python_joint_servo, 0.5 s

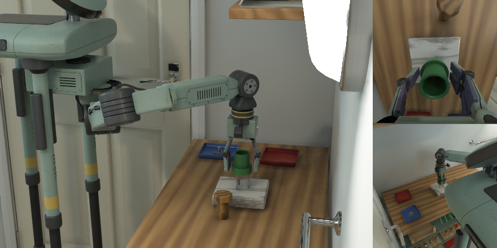R joints 62 110 -82 107 -68 91 134, 684 -39 104, 0 0 -100, -100 -6 0, 69. Torso joints 582. Base. Camera 1030 -1640 776, -29 90 -32, 95 30 -1
arm.servo_j([1.081, 1.923, -1.432, 1.874, -1.193, 1.591, 2.331])
arm.gripper.move(0.069)
torso.move(0.582)
base.move(0.000, 0.000, 0.000)

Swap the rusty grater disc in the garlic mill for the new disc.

arm.servo_j([1.089, 1.968, -1.460, 1.875, -1.161, 1.550, 2.627])
arm.gripper.move(0.054)
